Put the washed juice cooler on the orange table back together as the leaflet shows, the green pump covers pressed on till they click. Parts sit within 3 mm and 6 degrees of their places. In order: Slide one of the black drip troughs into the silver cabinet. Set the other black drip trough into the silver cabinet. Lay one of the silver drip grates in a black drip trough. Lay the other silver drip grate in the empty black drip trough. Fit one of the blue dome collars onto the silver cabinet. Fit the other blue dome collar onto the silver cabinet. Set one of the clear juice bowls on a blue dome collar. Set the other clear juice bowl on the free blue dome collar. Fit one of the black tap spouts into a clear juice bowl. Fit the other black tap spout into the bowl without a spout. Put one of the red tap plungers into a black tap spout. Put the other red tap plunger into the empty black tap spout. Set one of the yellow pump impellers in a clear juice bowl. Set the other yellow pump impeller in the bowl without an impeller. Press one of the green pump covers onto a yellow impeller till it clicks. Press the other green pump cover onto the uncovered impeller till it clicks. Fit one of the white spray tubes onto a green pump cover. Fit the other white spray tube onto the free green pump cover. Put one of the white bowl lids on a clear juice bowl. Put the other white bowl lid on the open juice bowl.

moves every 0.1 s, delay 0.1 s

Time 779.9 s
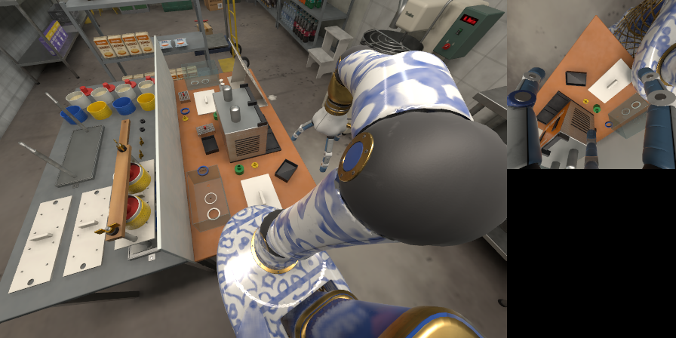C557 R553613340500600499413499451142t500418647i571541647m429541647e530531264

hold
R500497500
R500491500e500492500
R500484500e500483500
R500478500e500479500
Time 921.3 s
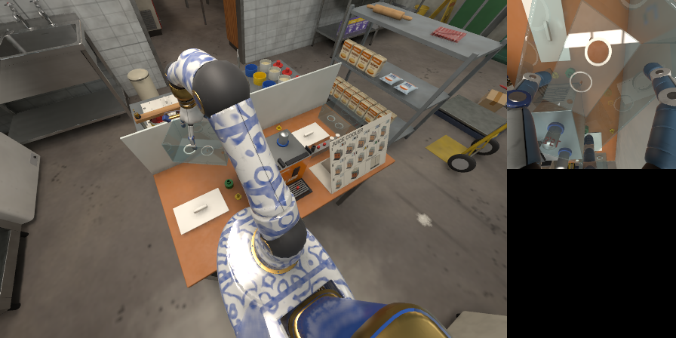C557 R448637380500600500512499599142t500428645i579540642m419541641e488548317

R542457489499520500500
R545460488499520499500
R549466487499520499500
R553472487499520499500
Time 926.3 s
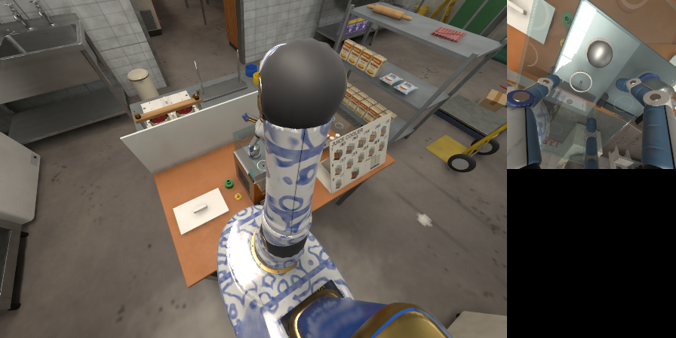C557 R514640361501600499587500549090t500440648i543525648m457525647e514532294

hold
hold
hold
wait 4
R500489500t500499500i501500500m499501500
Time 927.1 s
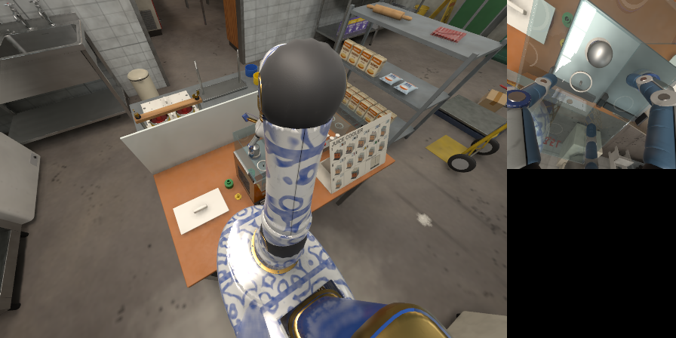C557 R514640361501600499587500549113t500435647i556533647m444532647e514532294

R500478500
R500468499t500499500
R500464497
R500469494
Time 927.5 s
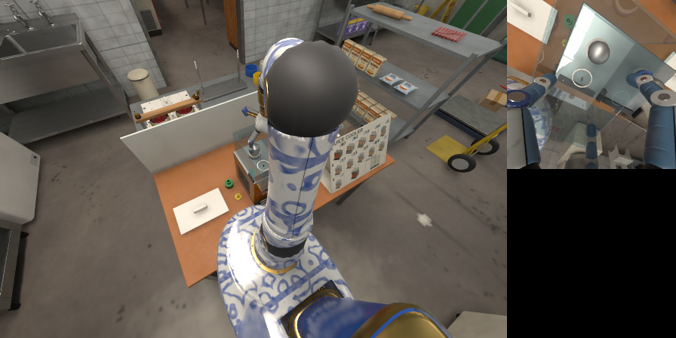C557 R514631361501600500587500549115t500435647i557533647m443533647e516531289

R501478493
R500489496
R500497499
hold
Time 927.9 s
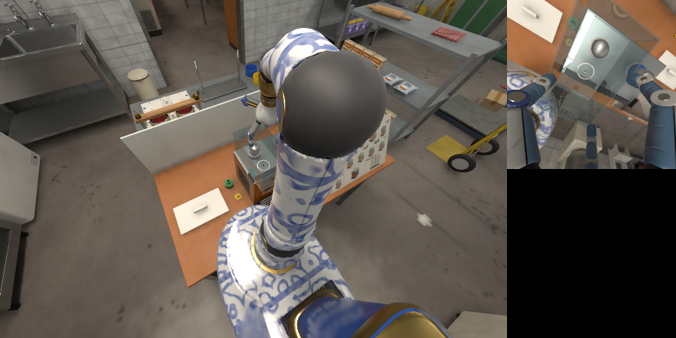C557 R514621359501600500587500549115t500434647i557533647m443533647e518530283

hold
hold
hold
B500498500
B499493500
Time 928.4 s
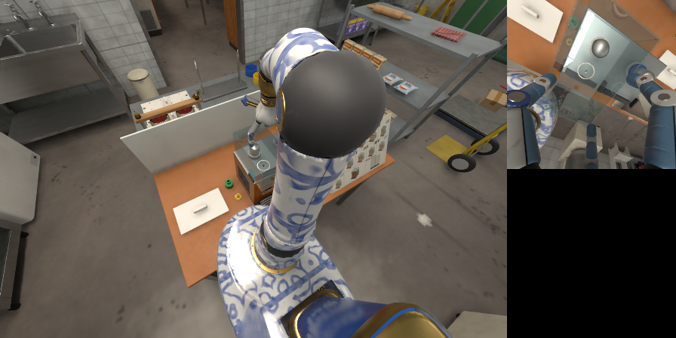C557 R514621359501600499587500549115t500434647i557533647m443533647e518530283

B499488500
B499483500
B499477500
B498473499
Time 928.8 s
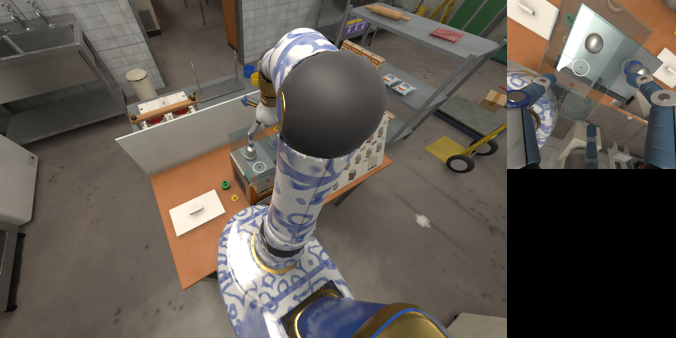C557 R514621359501600499587500549115t500434647i557533647m443533647e518530283

B497469499
B497465500
B497461500
B497457499
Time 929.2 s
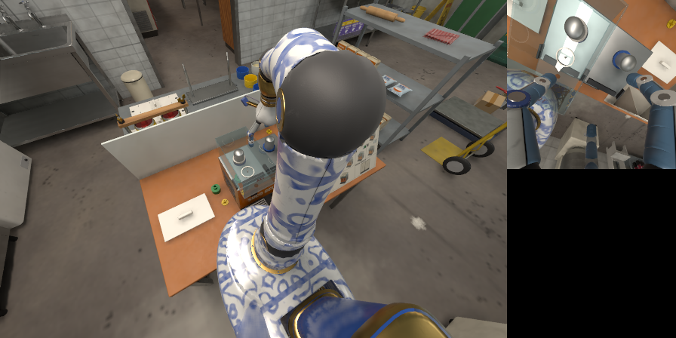C557 R514621359501600499587500549115t500434647i557533647m443533647e517530283

B497454499
B497451499
B496449499
B496447499
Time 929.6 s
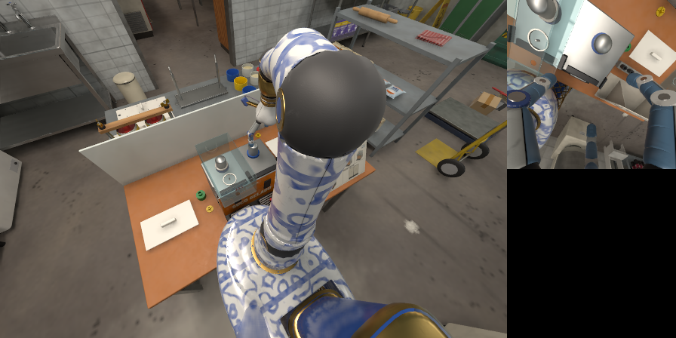C557 R514622359501600499587500549115t500434647i557533647m443533647e516530282

R500499499 B496446499
B496445499
R500500500 B496444499
B496445499
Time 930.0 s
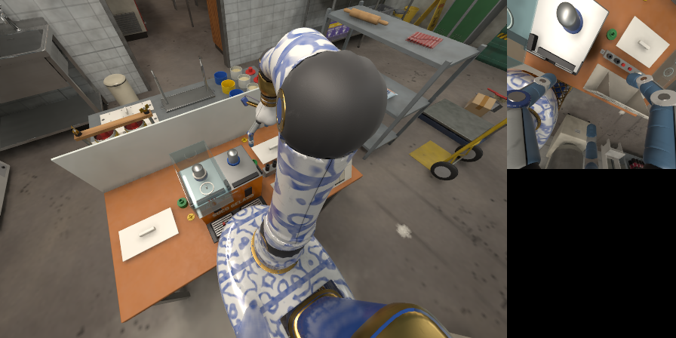C557 R514621359501600499587500549115t500434647i557533647m443533647e516530282

B496446499
B496447500
B496448500
B496450499
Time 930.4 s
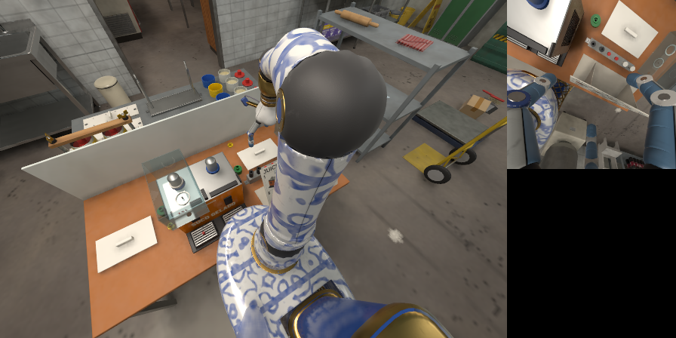C557 R514621359501600499587500549115t500434647i557533647m443533647e516530282

B497452499
B497455499
B497458499
B497463500
